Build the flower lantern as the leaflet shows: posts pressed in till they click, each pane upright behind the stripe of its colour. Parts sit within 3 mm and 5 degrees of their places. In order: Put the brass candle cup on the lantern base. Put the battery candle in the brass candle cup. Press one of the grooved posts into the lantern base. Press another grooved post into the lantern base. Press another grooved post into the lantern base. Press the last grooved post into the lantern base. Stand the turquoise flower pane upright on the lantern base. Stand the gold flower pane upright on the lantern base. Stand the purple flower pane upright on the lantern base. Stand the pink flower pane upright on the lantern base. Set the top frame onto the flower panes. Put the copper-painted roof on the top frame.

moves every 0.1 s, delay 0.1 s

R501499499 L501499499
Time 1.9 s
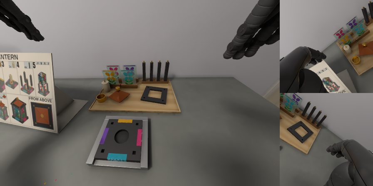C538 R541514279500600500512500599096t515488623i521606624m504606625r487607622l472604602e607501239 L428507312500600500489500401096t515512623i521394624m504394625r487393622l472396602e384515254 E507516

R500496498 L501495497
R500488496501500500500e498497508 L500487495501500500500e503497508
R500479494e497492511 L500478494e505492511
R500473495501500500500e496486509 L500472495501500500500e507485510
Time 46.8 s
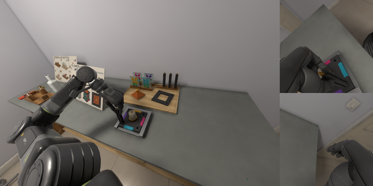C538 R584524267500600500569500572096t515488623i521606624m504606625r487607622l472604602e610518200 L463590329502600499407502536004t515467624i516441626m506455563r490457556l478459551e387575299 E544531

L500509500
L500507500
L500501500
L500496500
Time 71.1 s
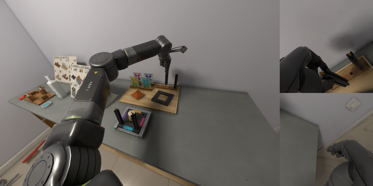C538 R584524267500600500569500572096t515488623i521606624m504606625r487607622l472604602e610518199 L538579401500600501463501407003t515466624i517439625m506456564r490459557l479459552e457535341 E544531

L445495457m500499499r500499499l500499499
L445498457
L445497457
L446498457
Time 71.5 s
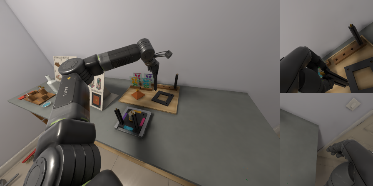C538 R584524267500600500569500572096t515488623i521606624m504606625r487607622l472604602e610518199 L515577384501600501463501407004t515466624i517439625m506455563r490458556l478459551e430538337 E544531

L447499458
L448501459
L450502461
L453505463
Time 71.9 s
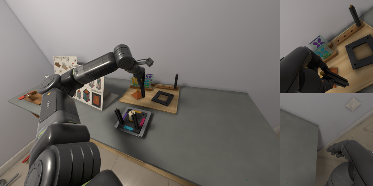C538 R584524267500600500569500572096t515488623i521606624m504606625r487607622l472604602e611518199 L493577367501600501463501407004t515466624i517439625m506455562r490457556l478458551e409550327 E544531

L456508465t503481493e469539467
L464512471
L477516480
L488514490
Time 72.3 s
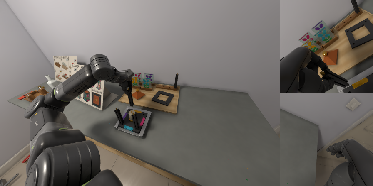C538 R584524267500600500569500572096t515488623i521606624m504606625r487607622l472604602e611518199 L475581353501600501463501407004t516466624i517439625m506455562r490457556l478458551e395565314 E544531

L496507496
hold
L501499499
hold
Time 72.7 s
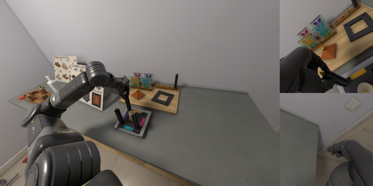C538 R584524267500600500569500572096t515488623i521606624m504606625r487607622l472604602e611518199 L472585351500600500463500407004t516466624i517439625m506455562r490457556l478458551e393568310 E544531

L500499499
L499501499501499500500
L498503499502498500500
L498504499
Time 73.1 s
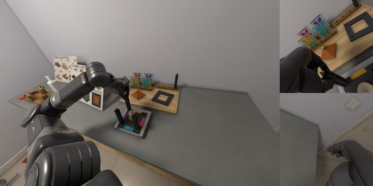C538 R584524267500600500569500572096t515488623i521606624m504606625r487607622l472604602e611518199 L472585351500600501463501407004t516466624i517439625m506455562r490457556l478458551e393569310 E544531

L499504499501499499500
L499504499t504481493
L500504499
L500504499
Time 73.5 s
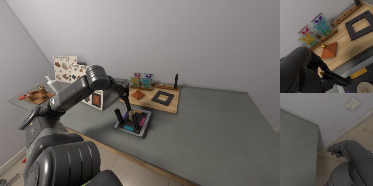C538 R584524267500600500569500572096t515488623i521606624m504606625r487607622l472604602e611518199 L471588351501600502465502406004t517466624i517439625m506455562r490457556l478458551e392570308 E544531

L501504499
hold
L500500499
hold
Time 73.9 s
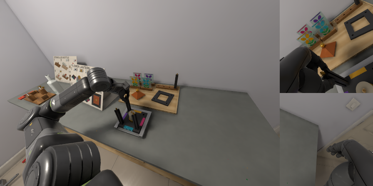C538 R584524267500600500569500572096t515488623i521606624m504606625r487607622l472604602e611518199 L471589351501600502465502406004t517466624i517439625m506455562r490457556l478458551e391570307 E544531

hold
hold
L501501499500503500500
L501503499500505500500
L500505499500504500500e498507495
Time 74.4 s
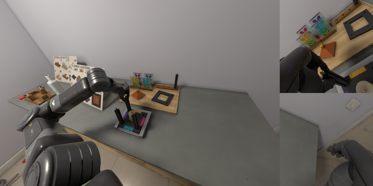C538 R584524267500600500569500572096t515488623i521606624m504606625r487607622l472604602e611518199 L471590351501600502462502407004t517466624i517439625m506455562r490457556l478458551e391571307 E544531

L500507499t501482494e499506496
L500509499e498504496
L500511499e499503497
L500510500499500501500
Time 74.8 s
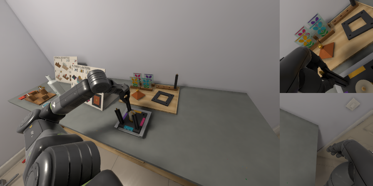C537 R584524268500600500569500572096t515488623i521606624m504606625r487607622l472604602e611519200 L472591352502600503460503408003t517465624i517439625m506455562r490457556l478458551e391573306 E544531

L500506500
L500499499
L500494499
L500494499
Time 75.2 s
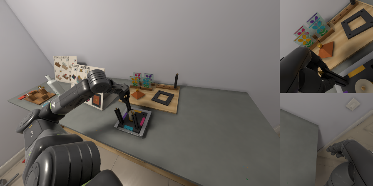C538 R584524267500600500569500572096t515488623i521606624m504606625r487607622l472604602e610518200 L471591351501600502460502408004t517466624i517439625m506455562r490457556l478458551e390572306 E544531

hold
hold
hold
L500498498
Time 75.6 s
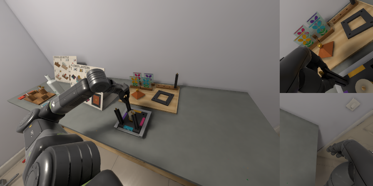C538 R584523267500600500569500572096t515488623i521606624m504606625r487607622l472604602e610518199 L471591351501600502460502408004t518466624i517439625m506455562r490457556l478458551e390572306 E544531

hold
hold
hold
L500498499
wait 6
Lt499482493
hold
Lt500490497i501511497
L501496499t500499500i500501500
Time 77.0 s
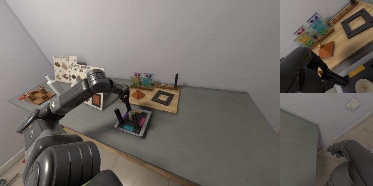C538 R584524267500600500569500572096t515488623i521606624m504606625r487607622l472604602e610518199 L471591351501600502460502408004t517466624i517439625m506455562r490457556l478458551e390572305 E544531

L501495499t500501500i500499500
L501495500t500501500i500499500
Lt500501499i500498499
Lt500502500i500498500
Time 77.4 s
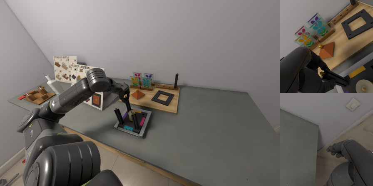C538 R584524267500600500569500572096t515488623i521606624m504606625r487607622l472604602e611518199 L471590351501600502460502408007t517469625i516437626m506455562r490457556l478458551e391572306 E544531

Lt500508500i500492500m500500502r500502502l500501501
Lt498510500i499493500m500501506r500502506l501502505
Lt498507500r500500505l500501504
Li499498500m500500506r500501503l501501506
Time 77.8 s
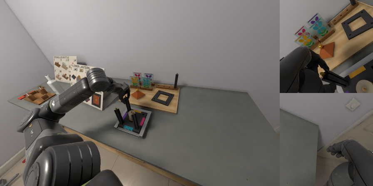C538 R584524267500600500569500572096t515488623i521606624m504606625r487607622l472604602e610518199 L471590351501600502460502408019t516477625i516430625m506455566r490459560l478460554e391572306 E544531

Lm500500506r500500502
Lm500501505r500500502l501501504
Lm500501504r500500502l500500502
Lr500500502
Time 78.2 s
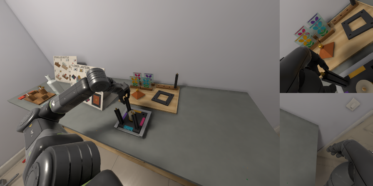C538 R584524267500600500569500572096t515488623i521606624m504606625r487607622l472604602e611518199 L471590351501600502460502408020t515478625i515429626m506456572r490459563l479461558e391572306 E544531

L500498499r500500502
L500497499r500500502
L500492499
L501483499
L501473499
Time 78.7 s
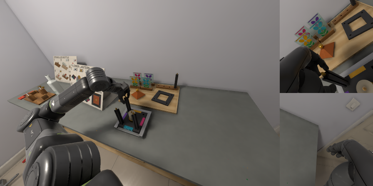C538 R584524267500600500569500572096t515488623i521606624m504606625r487607622l472604602e611518199 L471589351501600502460502408020t515478625i515429626m506457574r490459565l479461559e391571307 E544531

L501465499
L505458502
L515452508
L529457516
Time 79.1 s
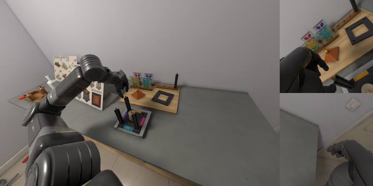C538 R584524267500600500569500572096t515488623i521606624m504606625r487607622l472604602e611518199 L472576351501600502460503408020t515478625i515429626m506457574r490459566l479461559e394566312 E544531

L544474525
L554492532
L558502535500499500500e541463527
L559506535500499500500
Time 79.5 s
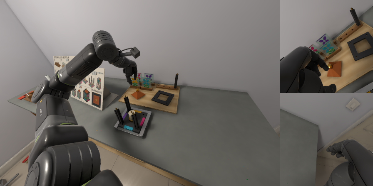C538 R584524267500600500569500572096t515488623i521606624m504606625r487607622l472604602e610518199 L488564361500600502460502408020t515478625i515429626m506457574r490459566l479461559e407549326 E544531

L558506535
L557508535
L557507535e554482517
L557507534501499500500e558485514
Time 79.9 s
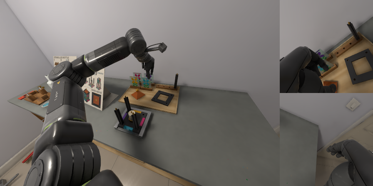C538 R584524267500600500569500572096t515488623i521606624m504606625r487607622l472604602e610518199 L509567374500600500461500408020t515478625i515429626m506457574r490459566l479461559e427538336 E544531

L557507534e561490511
L556507533e561495507
L554507533501500499500e563498503
L551509532
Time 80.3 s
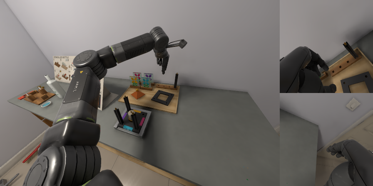C538 R584523267500600500569500572096t515488623i521606624m504606625r487607622l472604602e610518199 L533569389499600500461500408020t515478625i515429626m506457574r490459566l479461559e452532340 E544531

L548511530501499499500
L540513525
L527514517
L514511510501500500500
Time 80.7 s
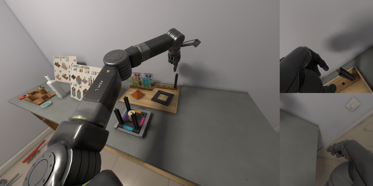C538 R584524267500600500569500572096t515488623i521606624m504606625r487607622l472604602e610518199 L554574401500600499462499408020t515478625i515429626m506457574r490459566l479461559e479536339 E544531

L504505505
hold
hold
hold
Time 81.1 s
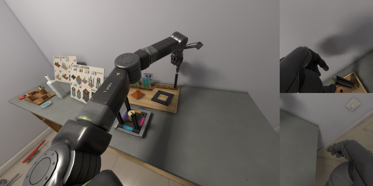C538 R583523267500600500569500572096t515488623i521606624m504606625r487607622l472604602e610518199 L560578406500600500462500408020t515478625i515429626m506457574r490459566l479461559e486538337 E544531

L499507499
L498515499500499500500
L498523499
L498526499
